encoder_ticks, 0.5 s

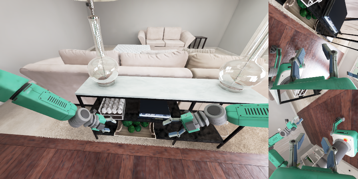R joints 96 59 54 116 -33 -24 39, 415 -175 649, 4 82 -57, -57 -45 -68, 53. L joints 105 27 30 109 -8 11 27, 497 148 553, 32 -52 -79, 54 -59 60, 53. Torso joints 234. Base. Head 0 36. Camera 131 -1 1111, 81 0 -59, 0 -100 0
3136,2716,2659,3372,1673,1779,2493,53,3238,2360,2387,3284,1962,2168,2351,53,234,0,0,2048,2048,2459

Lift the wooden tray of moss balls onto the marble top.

2983,2643,2643,3321,1751,2048,2498,44,3017,2403,2495,3232,1940,2376,2409,44,232,0,0,2048,2048,2459
